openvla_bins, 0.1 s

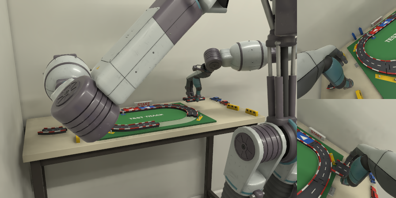R 245 -15 1486, -1 95 32, -39 -30 87, 47, tips 21 22 153, 29 89 155, 5 90 155. L -305 59 1163, 1 96 27, 26 26 -93, 67, tips 21 -14 153, 29 -101 155, 6 -101 155. Base. Camera 418, -1 -97 -25

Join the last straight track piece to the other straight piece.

118 131 112 129 128 129 69 128 128 128 128 128 128 128 128 128 111 129 127 127 130 128 144 128 128 128 128 128 128 128 128 128 128 128 128
